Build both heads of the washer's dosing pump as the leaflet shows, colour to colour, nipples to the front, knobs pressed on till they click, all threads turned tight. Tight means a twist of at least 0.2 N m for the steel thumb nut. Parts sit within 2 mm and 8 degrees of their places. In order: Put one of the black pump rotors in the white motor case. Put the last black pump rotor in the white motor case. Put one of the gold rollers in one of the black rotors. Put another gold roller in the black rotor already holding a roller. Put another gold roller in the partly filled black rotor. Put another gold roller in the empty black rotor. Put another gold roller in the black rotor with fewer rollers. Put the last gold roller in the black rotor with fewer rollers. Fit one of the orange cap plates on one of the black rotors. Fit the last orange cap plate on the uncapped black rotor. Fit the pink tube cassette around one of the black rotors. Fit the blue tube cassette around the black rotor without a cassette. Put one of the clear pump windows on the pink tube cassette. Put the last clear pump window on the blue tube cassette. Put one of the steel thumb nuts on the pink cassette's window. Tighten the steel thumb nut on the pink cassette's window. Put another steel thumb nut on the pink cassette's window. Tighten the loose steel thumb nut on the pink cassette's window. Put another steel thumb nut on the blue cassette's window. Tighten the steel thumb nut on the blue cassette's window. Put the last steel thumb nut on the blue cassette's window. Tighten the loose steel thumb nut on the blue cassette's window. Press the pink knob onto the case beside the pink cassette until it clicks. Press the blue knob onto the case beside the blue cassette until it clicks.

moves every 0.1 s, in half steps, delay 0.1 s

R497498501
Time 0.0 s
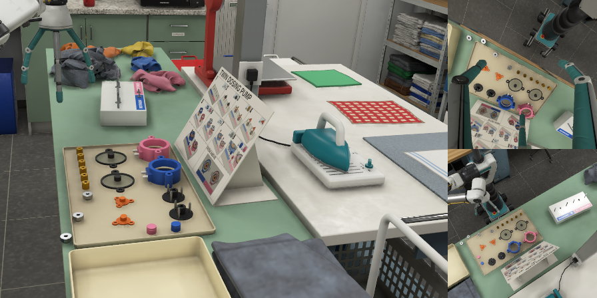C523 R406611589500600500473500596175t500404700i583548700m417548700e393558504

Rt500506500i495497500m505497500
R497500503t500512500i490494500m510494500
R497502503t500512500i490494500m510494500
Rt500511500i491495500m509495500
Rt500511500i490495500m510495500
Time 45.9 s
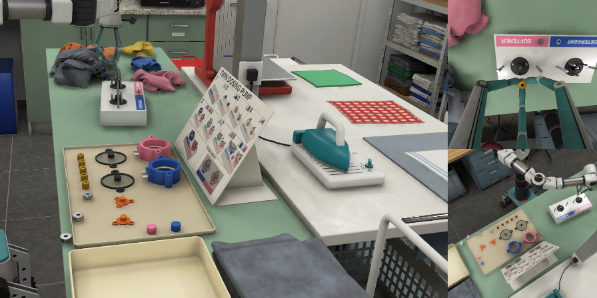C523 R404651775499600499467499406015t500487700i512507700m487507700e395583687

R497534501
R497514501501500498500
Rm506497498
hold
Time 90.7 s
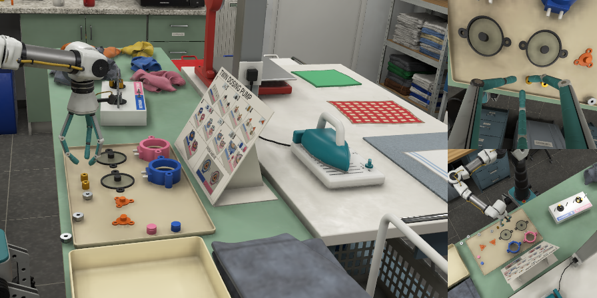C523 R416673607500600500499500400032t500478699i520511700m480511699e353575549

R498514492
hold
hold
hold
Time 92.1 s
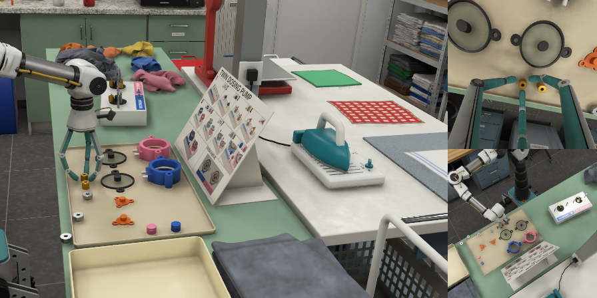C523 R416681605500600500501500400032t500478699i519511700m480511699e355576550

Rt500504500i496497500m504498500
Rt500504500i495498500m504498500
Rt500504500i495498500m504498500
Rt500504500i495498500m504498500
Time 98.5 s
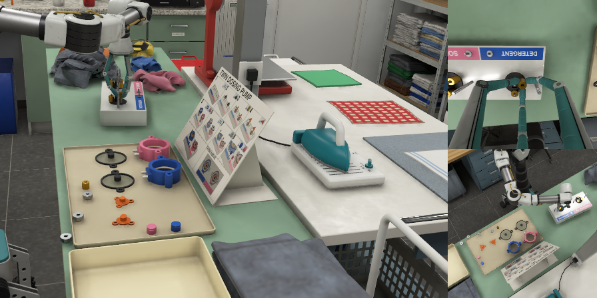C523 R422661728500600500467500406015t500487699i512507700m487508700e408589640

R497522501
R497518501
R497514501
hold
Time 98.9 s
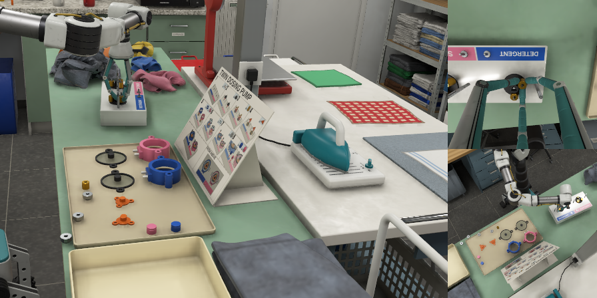C523 R422665728500600500467500406015t500487699i512507700m487508700e408590640

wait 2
Rt500503499i495498498m505498498
Rt500501500i498499500m502499500
Rt500499500i501500500m499500500
Rt500499500i501501500m499501500
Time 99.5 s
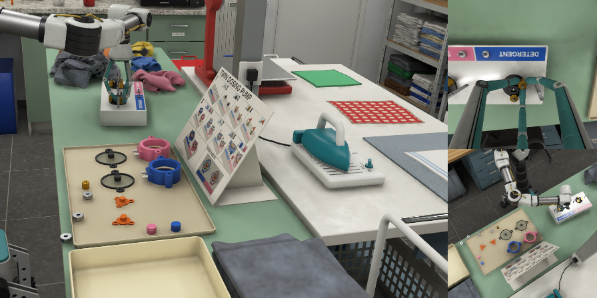C523 R422666728500600500467500406017t500486699i513507701m487508700e408591640

Rt500498500i502501500m498501500
Rt500497500i502501500m498501500
Rt500494500i506503500m495503500
Rt500494500i506503499
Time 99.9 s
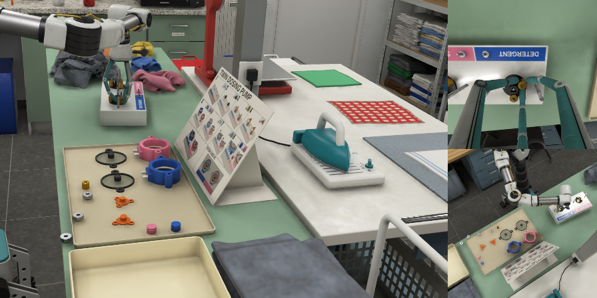C523 R422666728500600500467500406024t500482699i516509700m484510700e408591640

hold
Rm499500500
R497494501i500501500
R497480501i499500500
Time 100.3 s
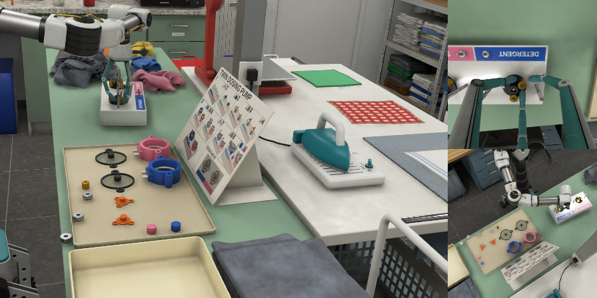C523 R422666727500600500467500406032t500478700i520511700m481511700e408591640

R497460501
R497432501
R497416498
R497420477
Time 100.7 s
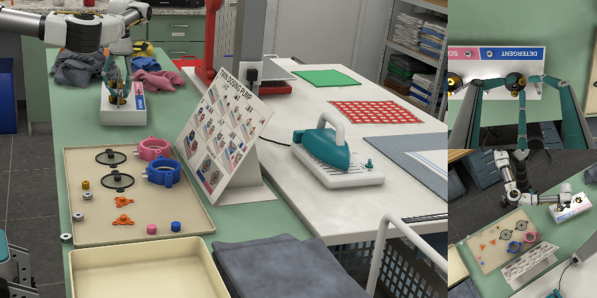C523 R422657727500600500467500406032t500478700i519511700m481511700e409587639

R496438451
R495462414
R495480386
R496494368
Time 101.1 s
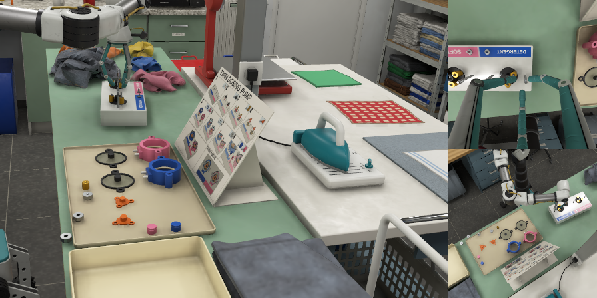C523 R422649716501600500467500406032t500478700i519511700m481511700e409583627

R495500363
R495506363
R494508364
R494512364e450498371
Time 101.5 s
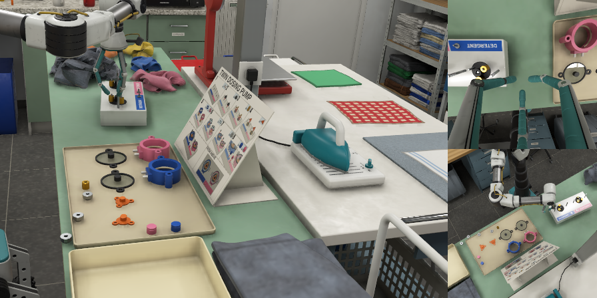C523 R421650692501600500467501406032t500478700i519511700m481511700e404584605

R494514364e441494371
R494516364e436492379
R494518364
R494518364
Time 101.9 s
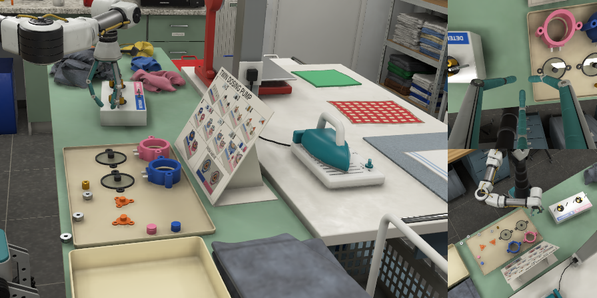C523 R421653669500600500467500406032t500478700i519511700m481511700e393582584

R495520363
R494522364
R496524365
R496526365
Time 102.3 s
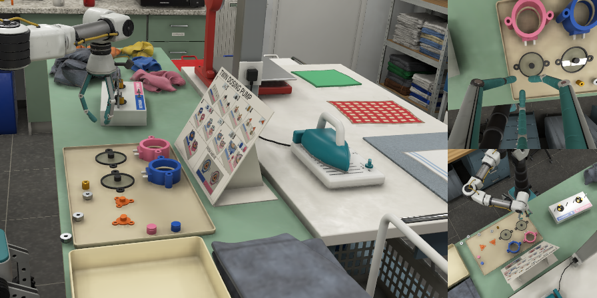C523 R420657645500600500467500406032t500478700i519511700m481511700e379581567

R496528365
R495530367
R495532367
R495536370
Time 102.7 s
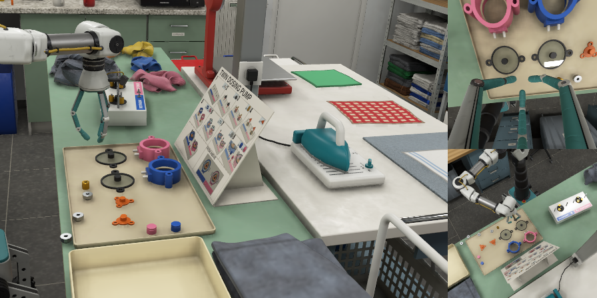C523 R420662622500600500467500406032t500478700i519511700m481511700e363578554

R495542370
R495548379
R495552390
R496548419
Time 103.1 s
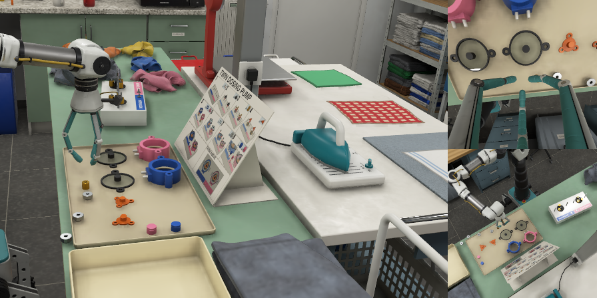C523 R419670601500600500467500406032t500478700i519511700m481511700e351574548

R496542447
R498528476
hold
hold
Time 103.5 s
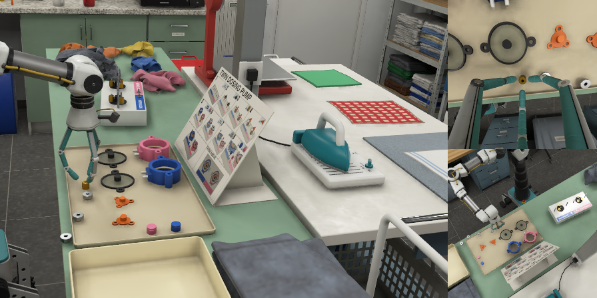C523 R419676594500600500467500406032t500478700i519511700m481511700e349573547

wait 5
R498496503
hold
hold
hold
R497510501
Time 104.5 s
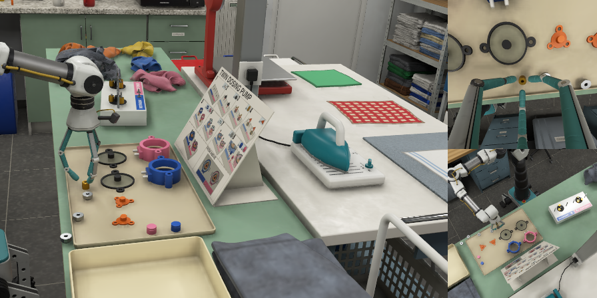C523 R419676594500600500467500406032t500478700i519511700m481511700e349573547

R499522502
R499528502
R499522502
R496512502
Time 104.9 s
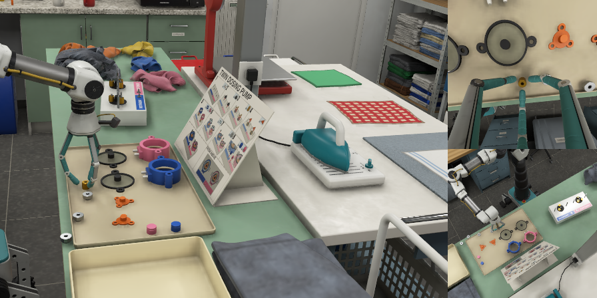C523 R420681594500600500467500406032t500478700i519511700m481511700e351574548

R496504502
hold
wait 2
Rt500505500i496497500m505497500
hold
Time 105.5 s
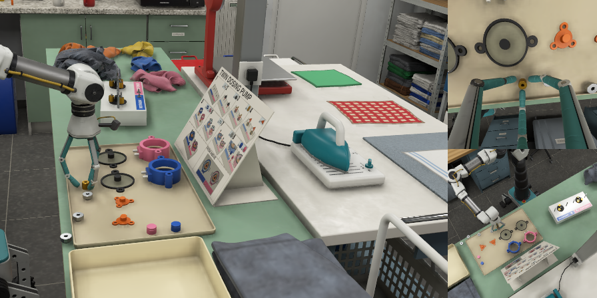C523 R420681594500600500467500406031t500478700i519511700m481511700e351574548

Rt500505500i496497500m505497500
Rt500505500i495498500m505497500
Rt500505500i495498500m505497500
Rt500505500i495498500m505497500
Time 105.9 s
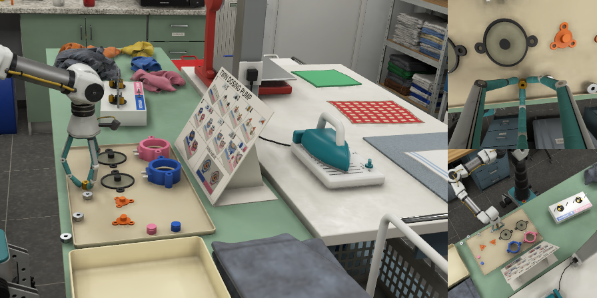C523 R420681594500600500467500406017t500485700i513508700m487507700e351574548

Rt500502499i496498498m504498498
R497498501t500504498i494496497m507496497
R498486503
R498462508i494497498m506497498
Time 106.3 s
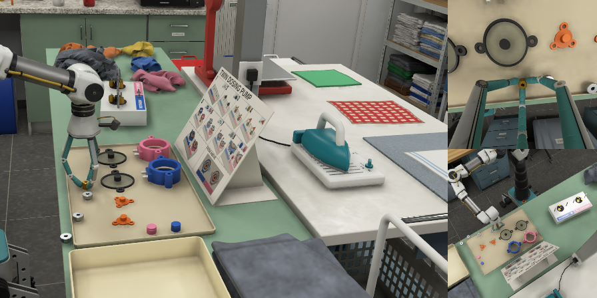C523 R420681594500600500467500406015t500486699i513507699m488507700e351574548

R497438528
R498428559
R497430591
R498438617
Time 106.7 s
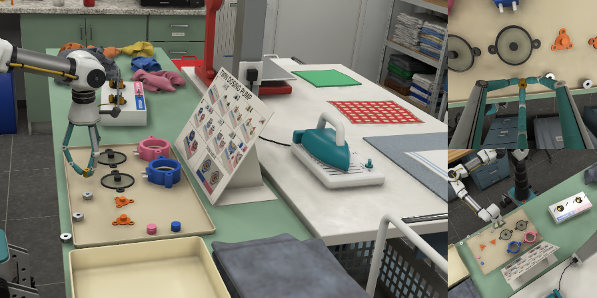C523 R420671602500600500467500406015t500486699i513507699m488507700e352574549

R498444631
R497448635
R496454637e583524549
R495458639e587518558
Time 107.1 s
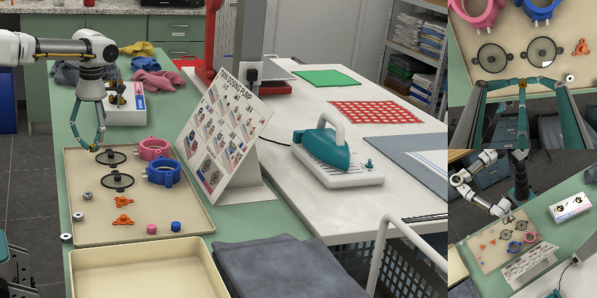C523 R420662624500600500467500406015t500486699i513507699m488507700e365579555

R497460640
R497462640
R497464640
R497466640
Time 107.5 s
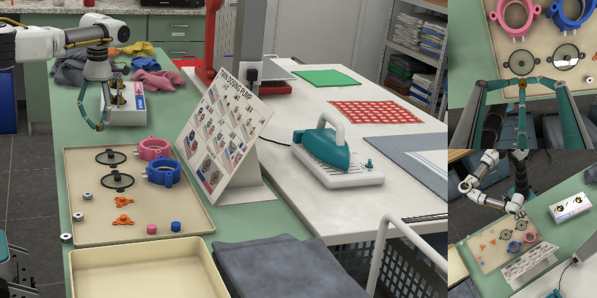C523 R420656648500600500467500406015t500486699i513507699m488507700e381581568

R498468642
R498472642e579504607
R496474641
R496474641
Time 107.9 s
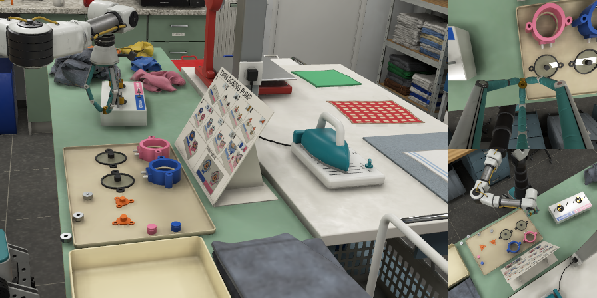C523 R420652672500600499467500406015t500486699i513507699m488507700e395583587

R496474641
R497476644
R497478644
R495482643
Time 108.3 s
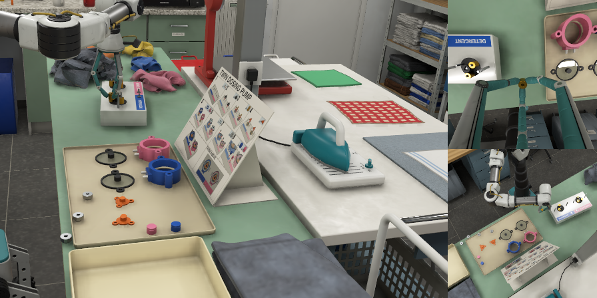C523 R420648696500600499467499406015t500486699i513507699m488507700e405583609

R496484641
R496488641
R497494640
R496502637
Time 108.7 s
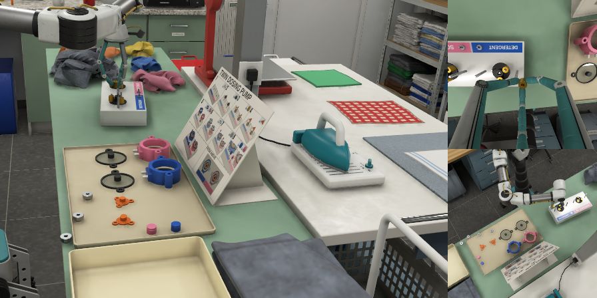C523 R420646720500600499467499406015t500486699i513507699m488507700e409582633

R497518616
R496538586
R497552552
R498556524
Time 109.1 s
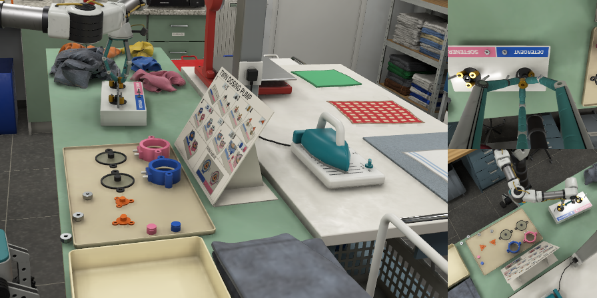C523 R420652737500600499467499406015t500486699i513507699m488507700e408584649

R498544508
R497524501
hold
hold
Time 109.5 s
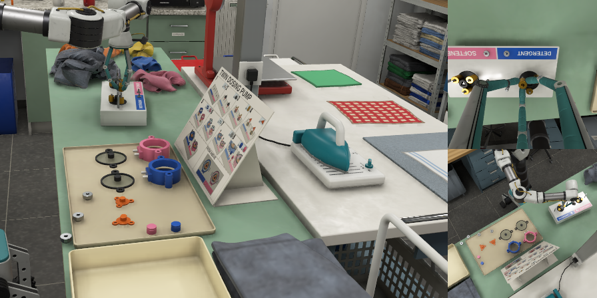C523 R420658737500600500467500406015t500486699i513507699m488507700e408587649

hold
hold
Rt500503499m507498497
hold
R496498500
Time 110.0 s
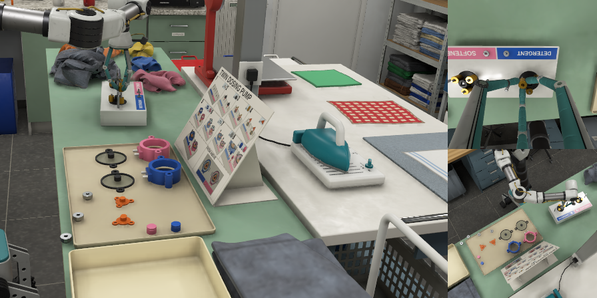C523 R420658737500600500467500406015t500486699i513507699m488507699e408587649

hold
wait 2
R496500502
R495502504m505497498
R495506504
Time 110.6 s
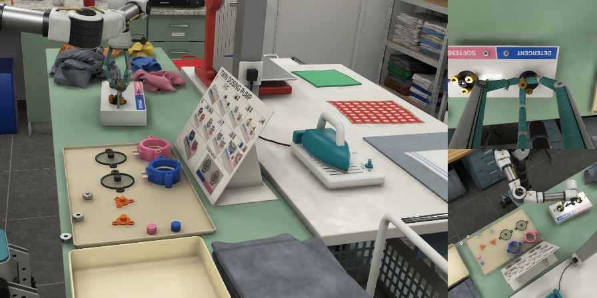C523 R419658737500600500467500406015t500486699i513507699m488507699e408588649

R496508502
R497510501
R497508501
R497506501
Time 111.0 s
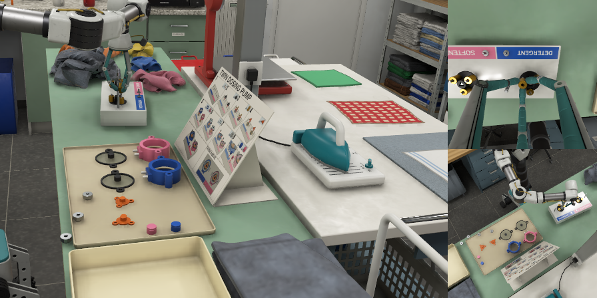C523 R419660738500600500467500406015t500486699i513507699m488507699e408588649

hold
hold
hold
R497506501
R498514499
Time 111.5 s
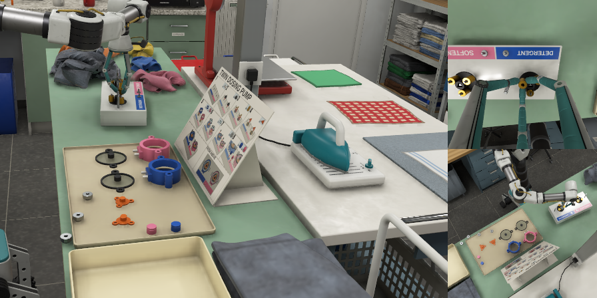C523 R419661738500600500467500406015t500486699i513507699m488507699e408589649

R498522499
R498522499
R497520501
R497514501
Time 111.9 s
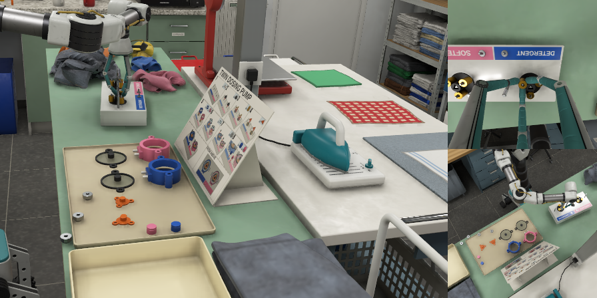C523 R419664737500600500467500406015t500486699i513507699m488507699e407591649

hold
hold
hold
Rt500502499i497499499m503499499
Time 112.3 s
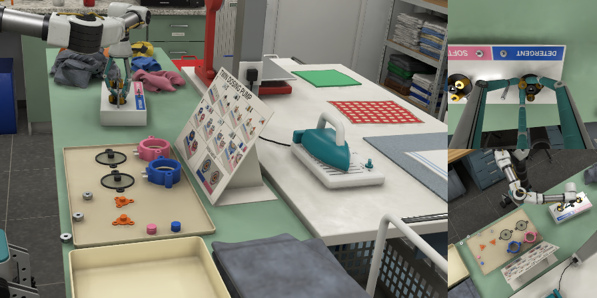C523 R419666737500600500467500406016t500486699i513508700m487507699e407591649

Rt500501500i500500501m501500500
Rt500499500i501500500m499500500
Rt500498500i501501500m499501500
Rt500497500i502501499m498501500
Rt500497500i503501500m497502500
Rt500496500i504502500m496502500
hold
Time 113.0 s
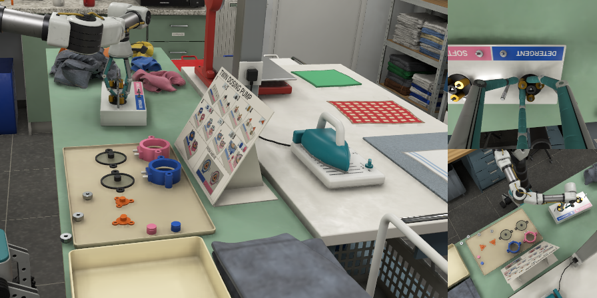C523 R420666737500600500467500406025t500482699i517509700m484509699e407591649

Rt500498500
hold
R497488501
R497470501
R498444503
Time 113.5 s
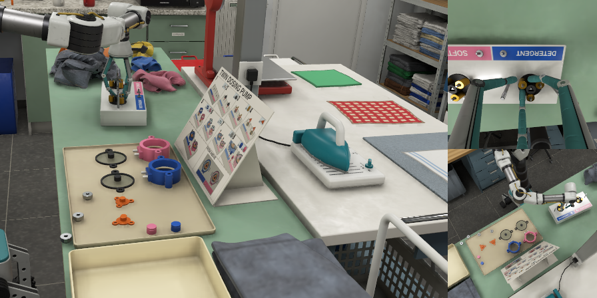C523 R420664737500600500467500406028t500480699i518510700m482510699e407591649

R496420502
R498416487
R503428463
R511452425500498500500
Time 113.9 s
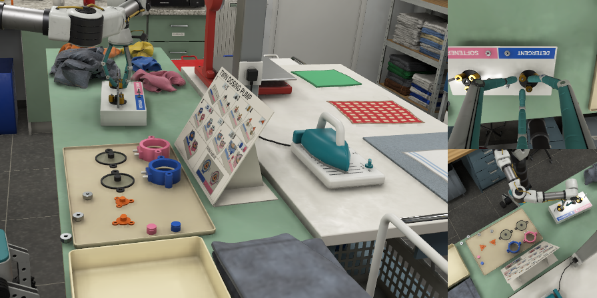C523 R420652736500600500467500406028t500480699i518510700m482510699e408585647

R518472395
R519488372499498502500
R520498363499498502500
R521502362e485496371
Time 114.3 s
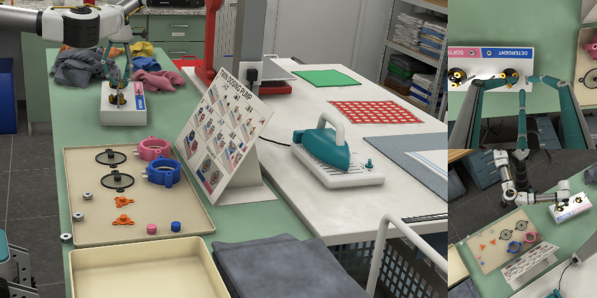C523 R423649716500600500468500405028t500480699i518510700m482510699e409583628

R521506362500496500500
R521506362
R519510361
R521512362497498501500
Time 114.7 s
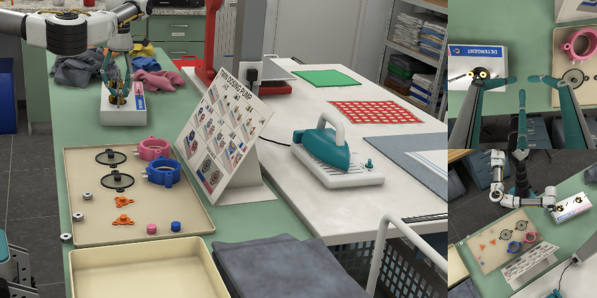C523 R427650692500600501469501405028t500480699i518510700m482510699e404583606

R521512362497498501500
R522514364497496501500
R520514363
R521516362500496500500
